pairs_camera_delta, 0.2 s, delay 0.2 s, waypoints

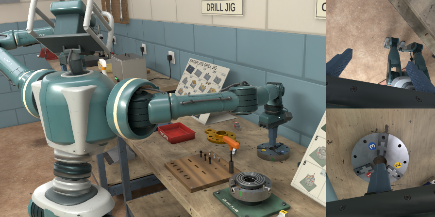R 428 130 1368, 8 95 32, -84 23 -49, 0. L -376 -122 1500, 8 95 31, 81 12 -58, 110. Base. Camera 628, -7 -95 -31

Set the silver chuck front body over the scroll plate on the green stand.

R: position x=+1 y=+7 z=+2 | L: position x=+0 y=+0 z=+0 | base forward=+0 left=+0 turn_left=+0.0
